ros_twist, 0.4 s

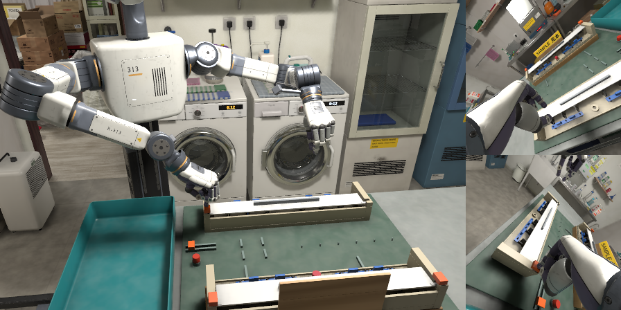R 521 26 108, 8 1 -100, 37 93 4, 0, tips 21 44 80, 18 46 124, 6 44 74, -10 41 66, -22 39 60. L 552 370 214, 11 1 -99, -94 31 -11, 7, tips 15 -31 124, 15 -62 125, 6 -43 74, -10 -40 66, -22 -39 59. Camera 1311 -283 717, -79 39 -47, 45 89 -1

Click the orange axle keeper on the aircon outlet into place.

right_twist: {linear: {x: 0.000, y: 0.000, z: -0.040}, angular: {x: 0.00, y: 0.00, z: 0.00}}
right_gripper: {position: 0.000}
right_thumb: {thumb_x: 0.000, thumb_y: 0.000, thumb_z: 0.000}
right_index: {index_x: 0.000, index_y: 0.000, index_z: 0.000}
right_middle: {middle_x: 0.000, middle_y: 0.000, middle_z: 0.000}
right_ring: {ring_x: 0.000, ring_y: 0.000, ring_z: 0.000}
right_little: {little_x: 0.000, little_y: 0.000, little_z: 0.000}
left_twist: {linear: {x: 0.000, y: 0.000, z: 0.000}, angular: {x: 0.00, y: 0.00, z: 0.00}}
left_gripper: {position: 0.007}
left_thumb: {thumb_x: 0.000, thumb_y: 0.000, thumb_z: 0.000}
left_index: {index_x: 0.000, index_y: 0.000, index_z: 0.000}
left_middle: {middle_x: 0.000, middle_y: 0.000, middle_z: 0.000}
left_ring: {ring_x: 0.000, ring_y: 0.000, ring_z: 0.000}
left_little: {little_x: 0.000, little_y: 0.000, little_z: 0.000}
